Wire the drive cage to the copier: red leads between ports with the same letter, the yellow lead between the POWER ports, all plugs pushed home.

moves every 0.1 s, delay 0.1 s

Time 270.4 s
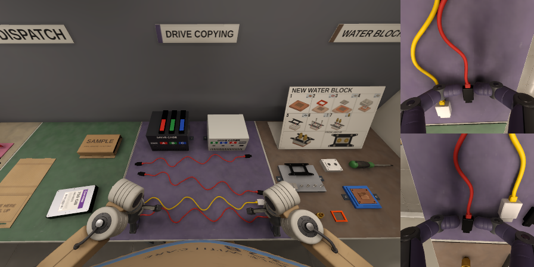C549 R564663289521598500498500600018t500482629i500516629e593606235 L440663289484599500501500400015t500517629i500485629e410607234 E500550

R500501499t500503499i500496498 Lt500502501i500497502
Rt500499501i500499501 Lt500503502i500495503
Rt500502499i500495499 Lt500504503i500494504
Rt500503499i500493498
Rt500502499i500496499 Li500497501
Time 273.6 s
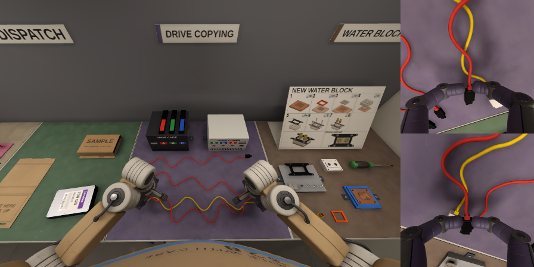C549 R547655307518598510451500587010t500486629i500513630e582608249 L448657307486599507455500411009t500515633i500489629e418608245 E500550

R471493534500473501500 L516493533500527500500
R471495535500473501500 L516493533501527499500t500472473i500533470
R472496535501473501500 L515494533501526499500
R473496535501474501500 L515495533501526500500
R473496536500475501500 L516495533501526500500
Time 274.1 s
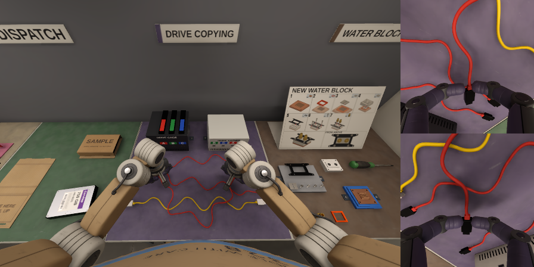C549 R532653325511598517416500554010t500486629i500513630e568606260 L456654325491599512418500442009t500514633i500489629e429606257 E500550

R473497537500475501500 L516495534501525500500
R476499535501476500500 L514497533500523500500
R477499534501478500500 L513497531500521500500
R481499530501481501500 L511498526501519499500
R485499525501483501500 L509498522501517499500
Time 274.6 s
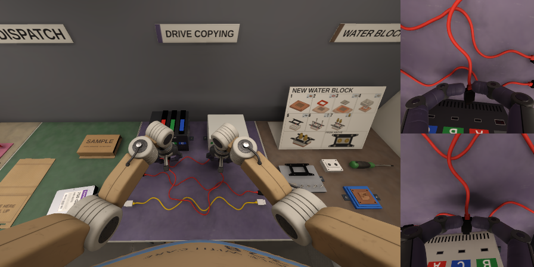C550 R518653344503598520401500513010t500486629i500513630e555597275 L464653342497599515402500481009t500514633i500489629e438600270 E500550

R489500518501488501500 L506499516501512500500
R493499512501493501500e495483518 L503500511501507500500
R496499507e498486514 L501500506
R499498502500499500500e499493508 L501499502
Re499497503
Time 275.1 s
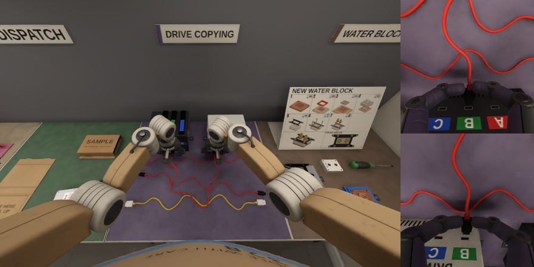C550 R513653352499598521400499497010t500486629i500513630e551589284 L466654349500599516400500497009t500514633i500489629e439594278 E500550

hold
hold
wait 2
Rt500523483i500465466 L499499499t500472472i500533471
hold
R501498498
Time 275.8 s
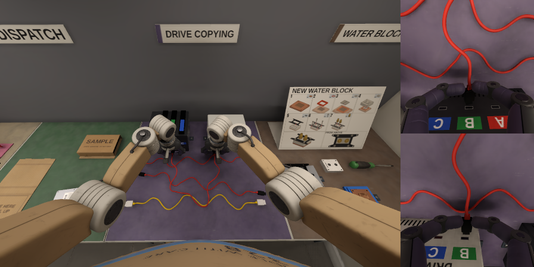C550 R513653352499598520400500497010t500486629i500513630e551589284 L466654350500599516400500497009t500514633i500489630e439594278 E500550

hold
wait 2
L500498499500501500500
hold
L501498499500499504500
L502498498500498509500
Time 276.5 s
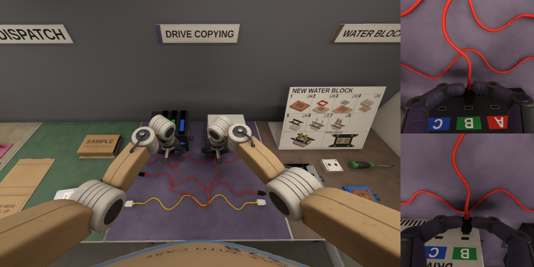C550 R513653352499598520400500497010t500486630i500513630e551589284 L466654350500599516400500498009t500514633i500489630e439594278 E500550

L503497497500498513500
L503497497500497515500
L502497497500497516500
L501497498500497515500
L500498498500498510500i500533472
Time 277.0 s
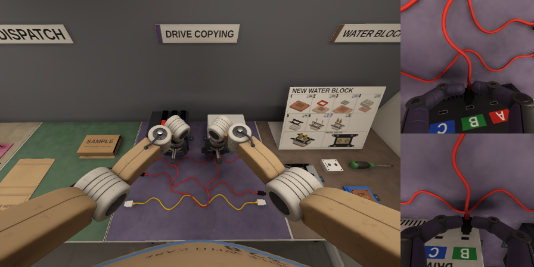C550 R513653352499598520400500497010t500486630i500513630e551589284 L467654349478596515403478494009t500514633i500489630e443589284 E500550

L500498498
hold
hold
hold
hold
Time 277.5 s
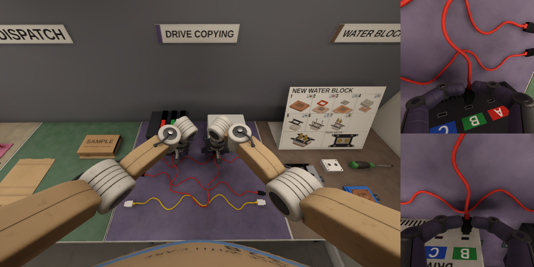C550 R513653352499598520400500497010t500486630i500513630e551589284 L466653349469594514405470492009t500514633i500489630e446586286 E500550

hold
hold
R499498498 L499498498 B501499500
L498498497 B501498500
R499499498
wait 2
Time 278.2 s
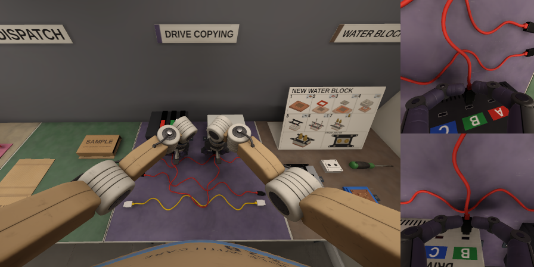C550 R513653352499598520400500497010t500486630i500513630e551589284 L466653349469594514405470492009t500514633i500489630e445586285 E500550

Lt500472471i500533473
hold
hold
hold
hold
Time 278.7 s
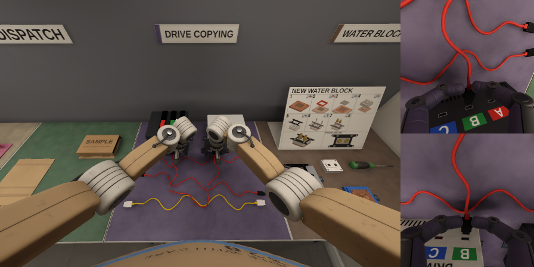C550 R513653352499598520400500497010t500486630i500513630e551589284 L466653349469594514405470492009t500514633i500489630e445586285 E500550

hold
hold
hold
R501498503500500501500 L499498501500500499500
R501498507499500501500 L499498503500499498500
R501498507 L500498504
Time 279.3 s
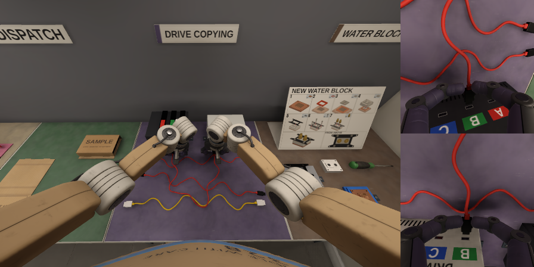C550 R513653352499598520400499497010t500486630i500513630e551588284 L466653349469594514405470492009t500514633i500489630e445586286 E500550

R500498504i500466465 L500498503
R500498502 L500497502
R500498501 L500497501
R501498501 L500498501t500474473i500532476
R501498502 L500498502t500475478i500528479
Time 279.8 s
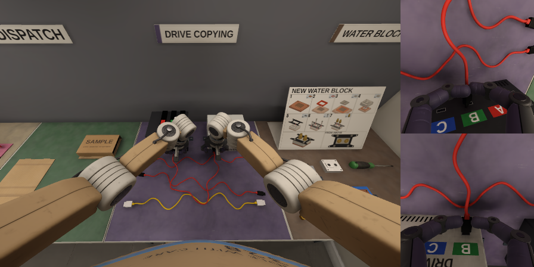C550 R513653355498598519400499497010t500486630i500513630e550585287 L466653351470595514405471491000t500509630i500497624e446584287 E500550

hold
Lt500474477i500529477
Lt500474476i500529476
Li500530475
R500498501 Lt500473475i500530474
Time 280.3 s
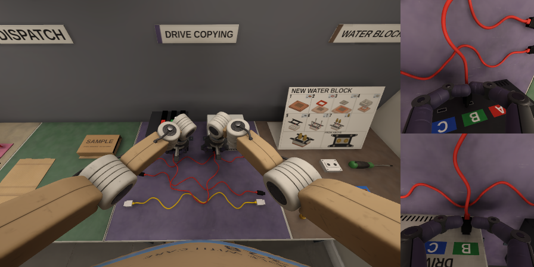C549 R513653356498598519400499497010t500486630i500513630e549584289 L466653352470595514405471491000t500509632i500497626e447583288 E500550

Lt500473474e500494505
Li500530473e499491508
Le499488510
Le501485512
Le503481513
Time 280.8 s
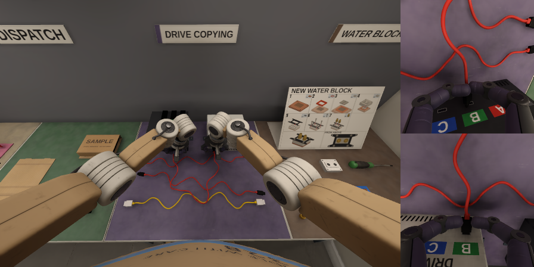C549 R513653356498598519400499497010t500486630i500513630e549584289 L466653352470594514405471492000t500509632i500497626e446581290 E500550

Lt500475477i500528476e504483511
L499497501t500486487i500514490
L499496500t500504496i500492502
L499496498t500513499i500482504
L499496495500498499500t500513500i500480505
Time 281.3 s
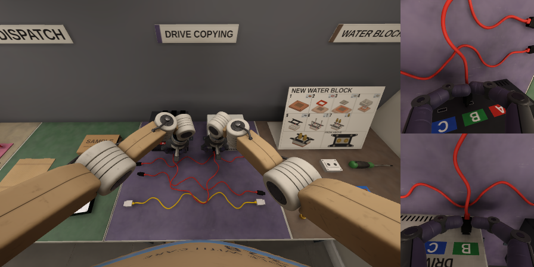C549 R513653356498598519400499497010t500486630i500513630e549584289 L466653352470594514405471492000t500510631i500497626e447577293 E500550

L500497492500496499500t500509501i500482504
L501496491501491499500i500493501
L501497490502484498500t500500499i500499500
L501497490503477497500i500502500
L501497490503473496500
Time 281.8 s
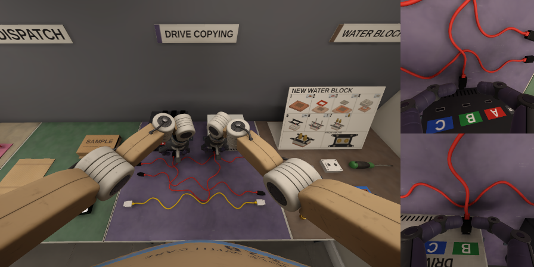C549 R513653356498598519400499497010t500486630i500513630e549585288 L466652348471595512406474478028t500522630i500477631e445580291 E500550

L501498490503469496500
L501499490504467496500
L501500490505465495500e502504496
L501500490505463495500e501505495
L501501491504462495500
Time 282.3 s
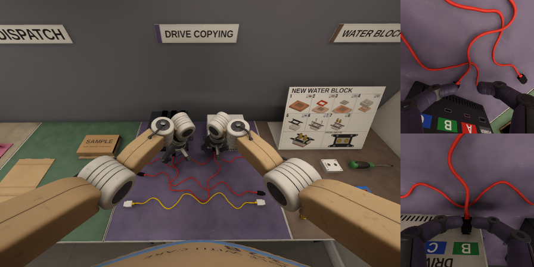C550 R513653356498598519400499497010t500486630i500513630e549585288 L467652344474597503431484430026t500521630i500479631e446584288 E500550

L502502491504462495500e500505495
L502503493505461495500e499504497
L502505496505461495500e498503498
L501506499505461494500e498502498
L501506502505462495500e498501499
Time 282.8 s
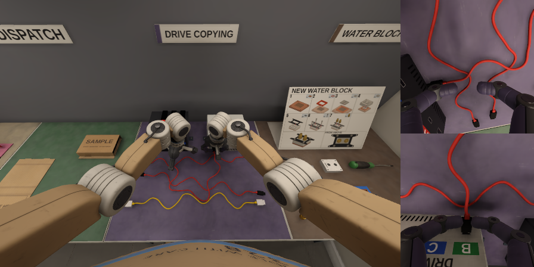C549 R513653356498598519400499497010t500486630i500513630e549585288 L469654340484599496492494401026t500521630i500479631e446587285 E500550

L500505504504464495500e498501499
L500504504504467495500e498503498
L499502503504470496500e498504496
L499502502504473497500
L499501502503477497500
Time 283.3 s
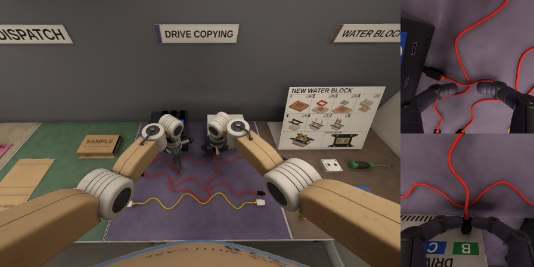C550 R513653356498598519400499497010t500486630i500513630e550585288 L469657342496600497552499415026t500521630i500479631e445589283 E500550

L500500501502483498500
L500499501502490498500
L500499500501496499500
hold
hold
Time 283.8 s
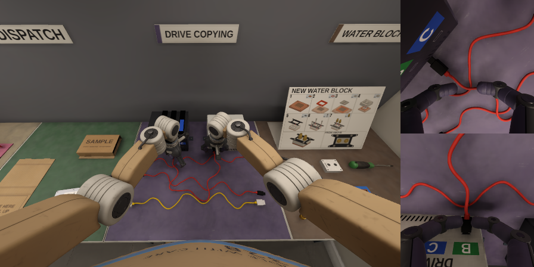C549 R513653356498598519400499497010t500486630i500513630e549585288 L469658344500600500573500432026t500521630i500479631e445591281 E500550

hold
Le497497504
Le494494508
Le493491512
Le493488514
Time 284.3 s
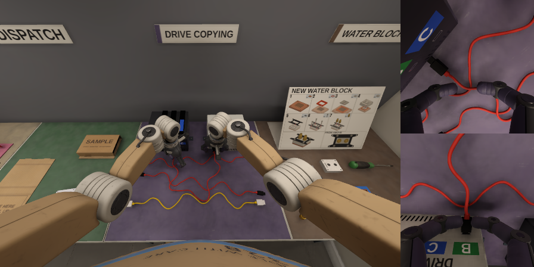C549 R513653356498598519400499497010t500486630i500513630e549585288 L469658344500600500573500432026t500521630i500479631e443590282 E500550

Le493486517
Le493482519
Rt500523484i500466464 Le494478520
Le497476520
L500498498e500474520
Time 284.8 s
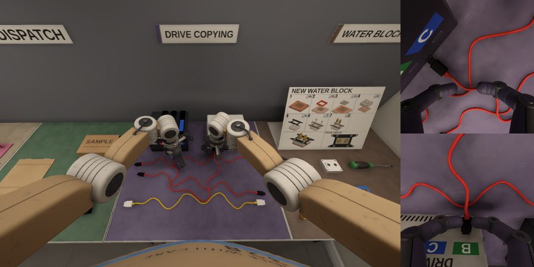C550 R513654356498598519400499497010t500486630i500513630e550585288 L469659344500600500573500432026t500521630i500479631e440583290 E500550

Le503473519
Le508473516
Le513474512
L500498498e517474509
L501498495500502500500e516482505
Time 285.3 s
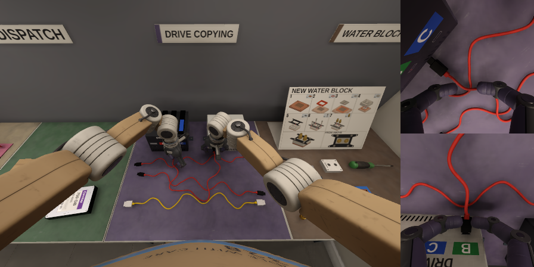C550 R513653356498598519400499497010t500486630i500513630e550585288 L469658344500600499573500432026t500521630i500479631e442571298 E500550

L503497489499507502500e507496500
L507497482499512503500e501505497
L509498476498516503500e500509496
L510499473497518504500
L510498472497519505500
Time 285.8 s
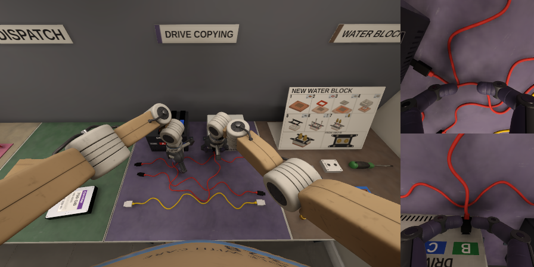C550 R513653356498598519400499497010t500486630i500513630e550584288 L472658337495600498559501419026t500521630i500479631e445569298 E500550

L511497473497520505500
L510498473497519504500
L511498476498518504500e511500496
L509498481498515503500e513490501
L505498486498511503500e512486503
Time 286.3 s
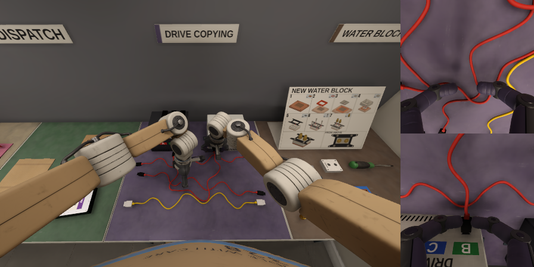C550 R513653356498598519400499497010t500486630i500513630e550585288 L478658324487599497528501404026t500521630i500479631e448573295 E500550

L500499492
hold
hold
hold
L500497497501502499500e497494505
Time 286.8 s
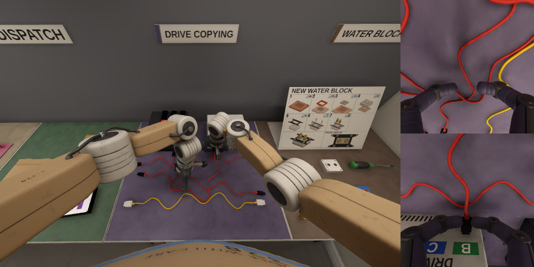C550 R513653356498598519400499497010t500486630i500513630e549585288 L479658322484599497522500402026t500521630i500479631e450570296 E500550

L498498490500504500500e492492506
L495499484499506501500e490496505
L495499484499507500500e489501503
L496498485500507500500e489501503
L496499485500507500500e491499503
